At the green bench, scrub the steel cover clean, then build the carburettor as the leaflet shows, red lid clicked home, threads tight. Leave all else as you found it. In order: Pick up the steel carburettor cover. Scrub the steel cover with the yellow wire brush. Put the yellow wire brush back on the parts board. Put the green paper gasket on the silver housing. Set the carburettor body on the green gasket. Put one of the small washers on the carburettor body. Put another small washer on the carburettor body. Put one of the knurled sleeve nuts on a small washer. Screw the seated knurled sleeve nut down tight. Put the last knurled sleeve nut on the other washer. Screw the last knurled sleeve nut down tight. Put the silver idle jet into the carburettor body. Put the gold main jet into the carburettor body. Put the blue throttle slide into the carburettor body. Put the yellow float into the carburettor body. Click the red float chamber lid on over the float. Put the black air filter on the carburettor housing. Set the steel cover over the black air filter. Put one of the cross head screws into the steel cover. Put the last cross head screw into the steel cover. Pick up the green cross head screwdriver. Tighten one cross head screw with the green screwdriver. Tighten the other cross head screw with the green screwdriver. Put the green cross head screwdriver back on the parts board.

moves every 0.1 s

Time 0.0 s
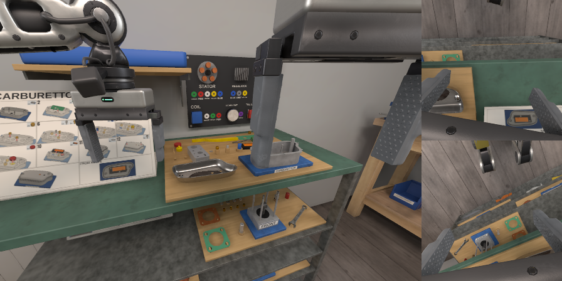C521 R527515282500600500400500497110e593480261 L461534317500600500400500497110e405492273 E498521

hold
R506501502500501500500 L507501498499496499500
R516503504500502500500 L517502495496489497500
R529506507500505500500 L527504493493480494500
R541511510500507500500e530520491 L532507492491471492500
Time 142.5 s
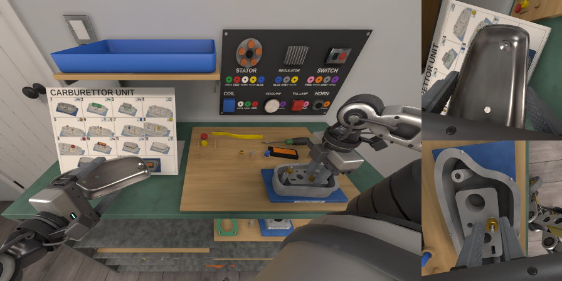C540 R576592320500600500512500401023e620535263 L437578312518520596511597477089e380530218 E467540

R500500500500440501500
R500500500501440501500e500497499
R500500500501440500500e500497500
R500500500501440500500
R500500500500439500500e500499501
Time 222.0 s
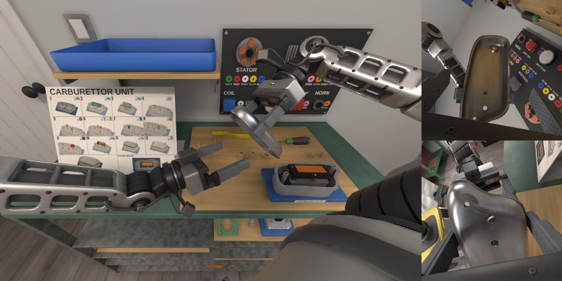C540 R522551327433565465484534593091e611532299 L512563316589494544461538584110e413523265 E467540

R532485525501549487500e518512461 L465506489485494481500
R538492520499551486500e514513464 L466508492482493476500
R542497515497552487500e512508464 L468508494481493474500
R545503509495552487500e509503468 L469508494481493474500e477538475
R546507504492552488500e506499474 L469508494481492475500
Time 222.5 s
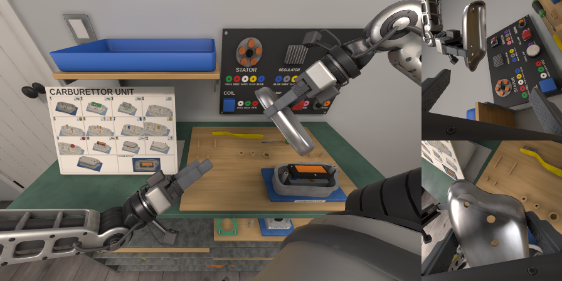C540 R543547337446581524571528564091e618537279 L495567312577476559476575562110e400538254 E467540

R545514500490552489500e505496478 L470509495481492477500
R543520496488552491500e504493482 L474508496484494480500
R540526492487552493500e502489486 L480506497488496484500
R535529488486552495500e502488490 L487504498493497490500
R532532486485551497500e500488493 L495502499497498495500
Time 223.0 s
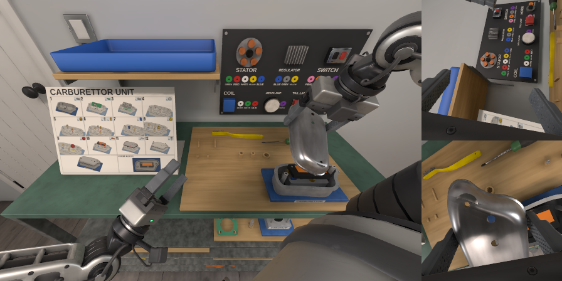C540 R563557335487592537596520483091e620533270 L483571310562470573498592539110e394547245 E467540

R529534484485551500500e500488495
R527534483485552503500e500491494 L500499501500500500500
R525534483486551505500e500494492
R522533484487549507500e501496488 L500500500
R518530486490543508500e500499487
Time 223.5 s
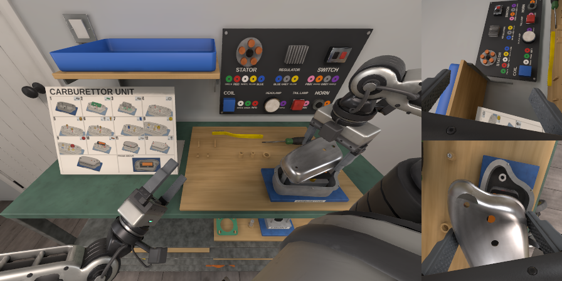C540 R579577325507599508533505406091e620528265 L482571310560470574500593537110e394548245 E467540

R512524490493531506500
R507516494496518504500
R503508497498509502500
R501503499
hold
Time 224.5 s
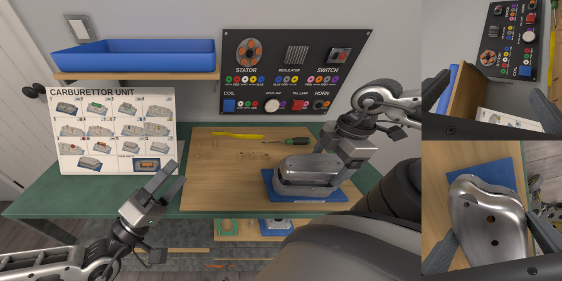C540 R582585322500600499500499400091e620529261 L482571310560470574500593537110e394548245 E467540

R499508500499500502500
R500511500
R500512500
R500510500
R500507500
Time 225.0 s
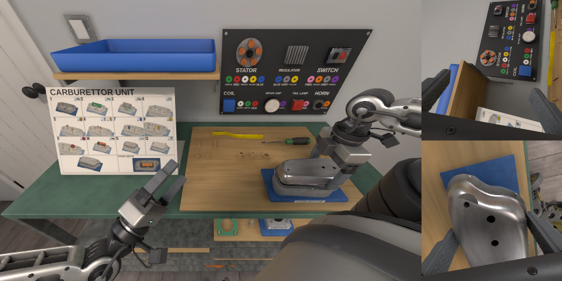C540 R582590322499600498500498400091e620528262 L482571310560470574500593537110e394548245 E467540

hold
hold
hold
R500500500500500500511
hold
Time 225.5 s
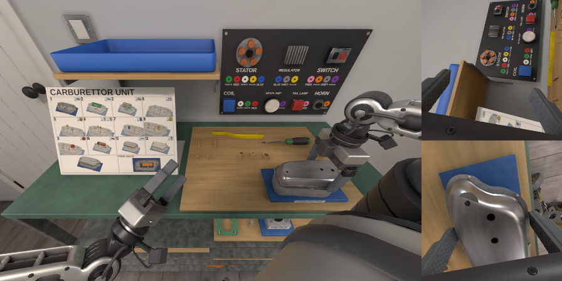C540 R582591323499600498500498400099e620528262 L482571310560470574500593537110e394548245 E467540

hold
hold
R500494500
R500484500e500503498
R502476503500497500500e500503500
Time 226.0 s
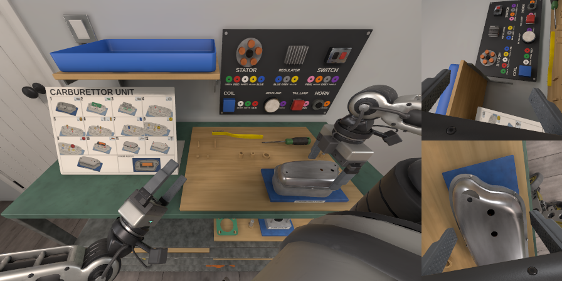C540 R582587323499600498500498400102e620528262 L482571310560470574500593537110e394548245 E467540

R506472508500492499500e500502505
R514475521501479499500
R524481538501462499500
R527495548501450499500e497501534
R524514551501446500500e496503534
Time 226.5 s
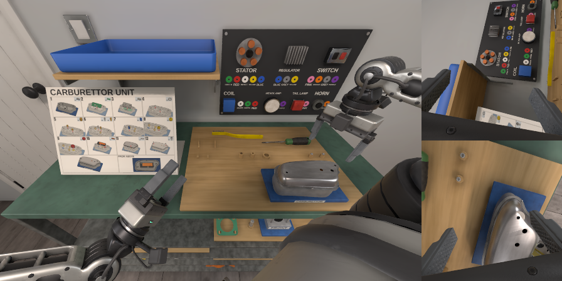C540 R591578337500600500548499412102e620529271 L482571310560470574500593537110e394548245 E467540

R519531546501452500500e494502534
R515542538501465500500e493500531
R511541528501480500500e494502524
R508532519501492500500
R505520511
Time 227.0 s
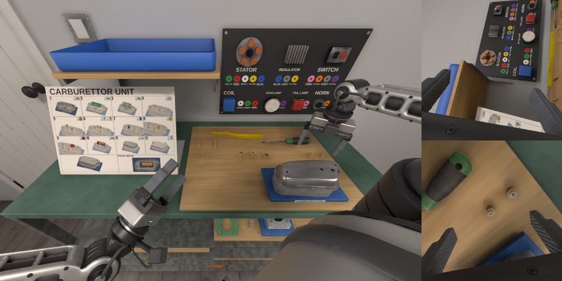C540 R599596355499600500587501450102e617530286 L482571310560470574500593537110e394548245 E467540

R502510505
R500504502
hold
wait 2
R500500499500500500460
R500500499500500500460
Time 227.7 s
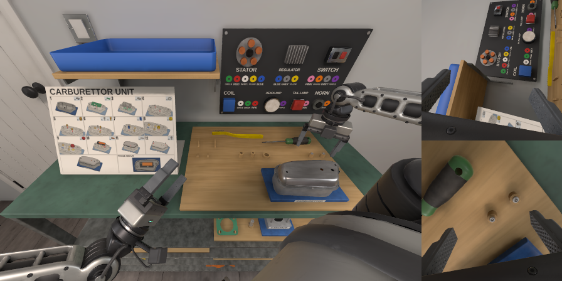C540 R599598356500600501586501450102e616530287 L482571310560470574500593537110e394548245 E467540

R500500500500500500460
R501500500500500500460
R500500500500500500460
R500500500500500500460
hold
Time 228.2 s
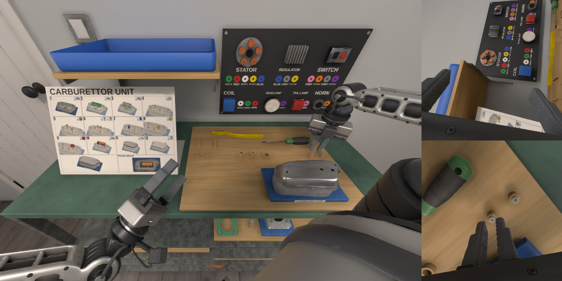C540 R599598356500600501586501450014e616530287 L482571310560470574500593537110e394548245 E467540

hold
R500503500
R501509500499500499500
R501513499
R500513500
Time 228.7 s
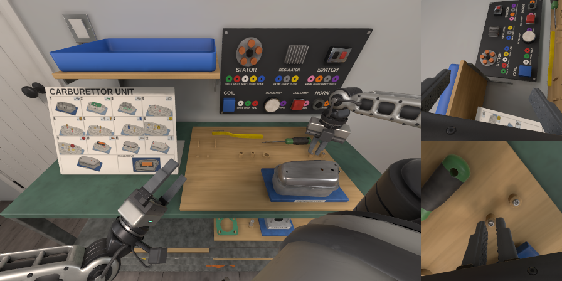C540 R599602356501600500586499450014e616529288 L482571310560470574500593537110e394548245 E467540

R500510500
R500505500
hold
hold
R500502500500499500496
hold
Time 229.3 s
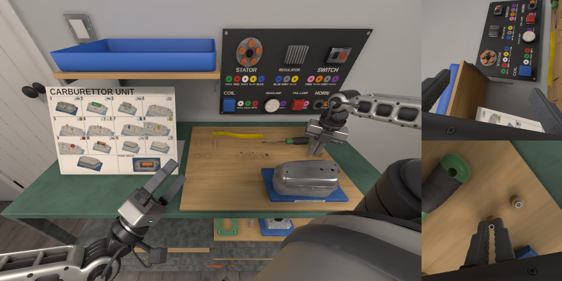C540 R599603356500600500587500450009e616529288 L482571310560470574500593537110e394548245 E467540

R501502499500500500497
hold
R501497499
R501487500
R500477500499496500500
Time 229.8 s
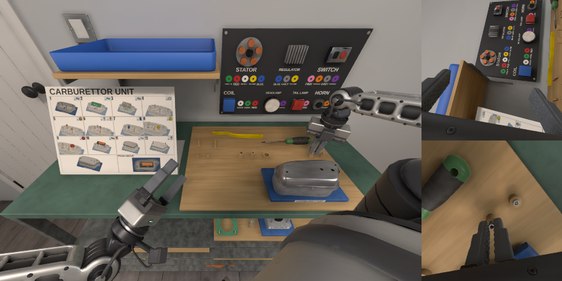C540 R599601356500600500587500450008e616529288 L482571310560470574500593537110e394548245 E467540

R500472500499490500500
R499471500500477500500e502502496
R498471499500460500500e501502496
R494473496500449500500e501501496
R489476491500446500500e502500494
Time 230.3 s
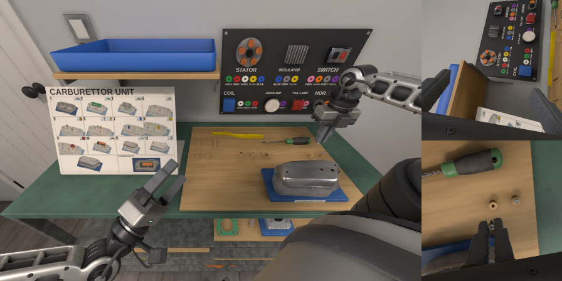C540 R597585355501600500599499511008e617529286 L482571310560470574500593537110e394548245 E467540

R485480487500445500500e502501493
R481485485499444500500e502500493
R479489483499444500500e502500494
R478491482499445501500e502500492
R478492482499445501500e502501494
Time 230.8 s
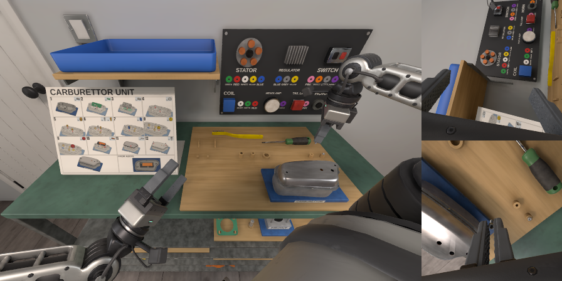C540 R587578346500600500543500590008e618530282 L482571310560470574500593537110e394548245 E467540

R478493482499445500500e501501495
R478494482500445501500e501501496
R478495480499444501500e501501496
R478497481499444500500e501501497
R477500481500445500500e500501499
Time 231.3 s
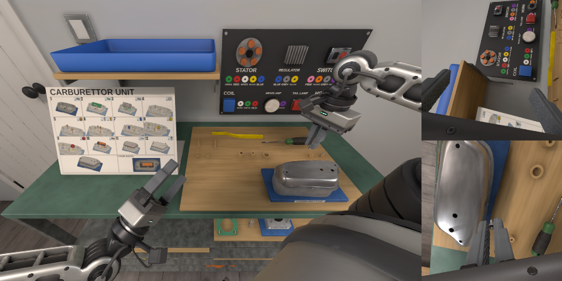C540 R575575336501600500446501584008e618530280 L482571310560470574500593537110e394548245 E467540

R477502481500445501500e500502499
R477502481499445501500e501501501
R477503482499445500500e500500503
R477504482500445500500e500500505
R478505482499447500500e500501505
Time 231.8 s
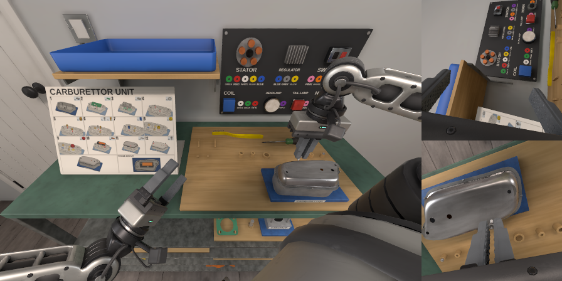C540 R563577326501600500400501499008e618531280 L482571310560470574500593537110e394548245 E467540

R479504483499450501500e498501507
R482504485499455501500e498501507
R485504488500463500500e499500507
R490503492500474500500e499500505
R494501495500486500500e499500503
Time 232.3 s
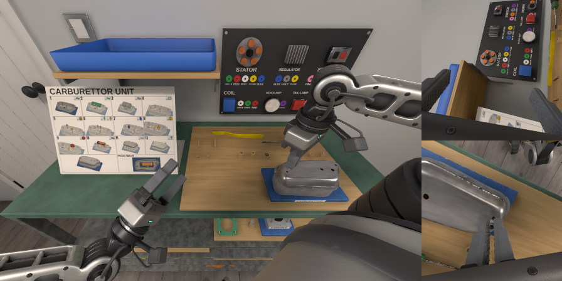C540 R556578320501600500420500440008e617531284 L482570310560470574500593537110e394548245 E467540

Re501500501
hold
hold
hold
R500505501500500501500
R500509502
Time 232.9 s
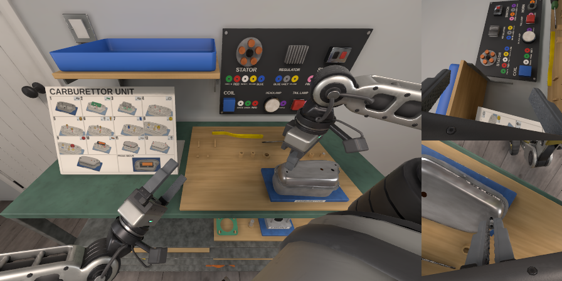C540 R555579320500600500423500436008e617531284 L482571310560470574500593537110e394548245 E467540

R500508502
R500506501
R500505500
R500505499
R500505499
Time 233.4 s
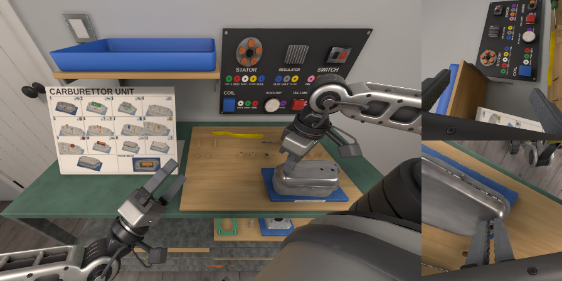C540 R555582320500600500423500436008e617530283 L482571310560470574500593537110e394548245 E467540

R500505500
R500503500
hold
hold
R500500500500524500500
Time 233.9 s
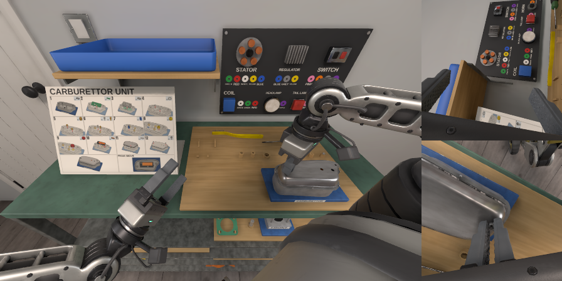C540 R555584320500600500421500439008e617530283 L482571310560470574500593537110e394548245 E467540

R500500500499548500500e500501502
R500500500499558500500
R500500500500558499500
R500500500500558499500e501501501
R500500500500559500500
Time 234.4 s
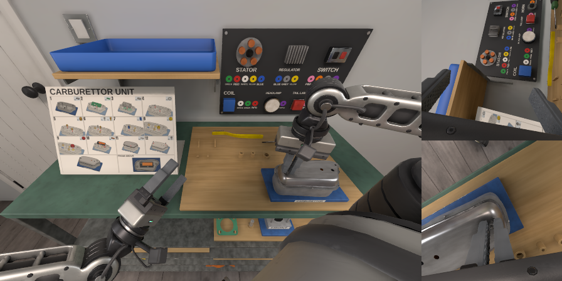C540 R555584320500600500404500527008e617530284 L482571310560470574500593537110e394548245 E467540

R500500500500559500500
R500500500500559500500e501500500
R500500500500559500500
R500500500500559500500
R500500500500558500500e500501501
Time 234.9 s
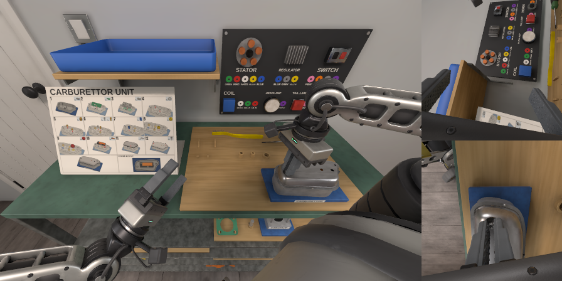C540 R555584320500600500489500599008e617530283 L482571310560470574500593537110e394548245 E467540

R500500500500558500500
R500500500500559500500
R500500500500559499500e501501502
R500500501500559499500
R500500501500559500500
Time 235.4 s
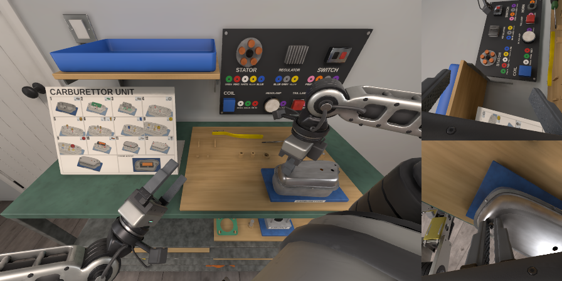C540 R555584320500600500575500566008e617530284 L482571310560470574500593537110e394548245 E467540

R500500501500559500500e501500500
R500500501500559500500
R500500501500559500500
R500500501500559500500e500501501
R500500501500559499500
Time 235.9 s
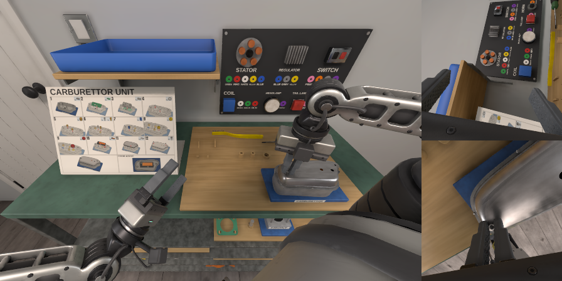C540 R555584320499600499590500456008e617530283 L482571310560470574500593537110e394548245 E467540

R500500501500559499500
R500500501500559499500e501500501
R500500501500559500500
R500500501500558500500
R500500501500555500500e501501500
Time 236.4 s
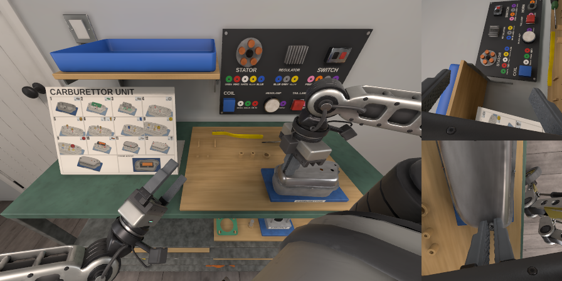C540 R555584320499600499505500400008e617530284 L482571310560470574500593537110e394548245 E467540

R500500501500535499500
R500500501500513499500
R500500501500502500500
hold
R500500501500500500508
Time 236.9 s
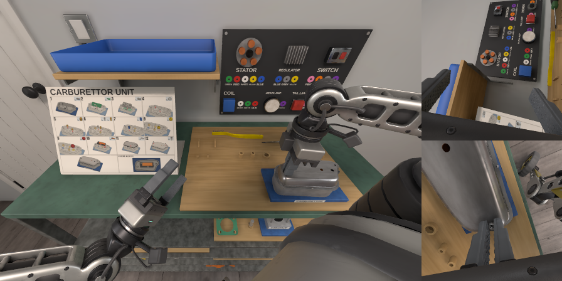C540 R555585320500600499483499401008e617530284 L482571310560470574500593537110e394548245 E467540

hold
hold
hold
R500499499
R500491499
R503483502500499500500
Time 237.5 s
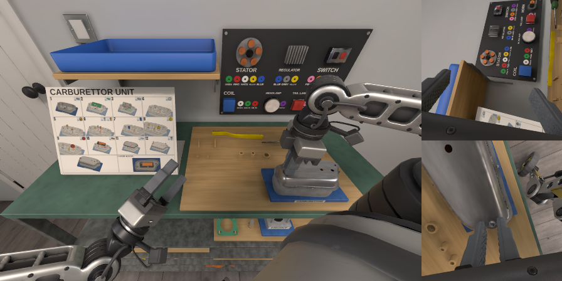C540 R555583320500600499484499401016e617530284 L482571310560470574500593537110e394548245 E467540

R513483512500495500500
R525489522500490500500
R536495530500484500500
R542500534500480500500e502501493
R545504535500478500500e502502494
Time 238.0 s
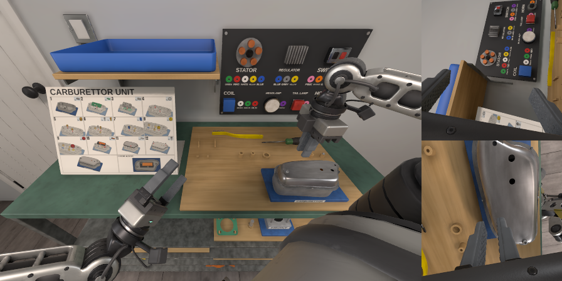C540 R571578334499600499509499400016e618530280 L482571310560470574500593537110e394548245 E467540

R546508533501477500500e501501497
R547512530501477500500e501500498
R547516528501478499500e500500502
R546521526501478499500e500500504
R544526524501477500500e499500507
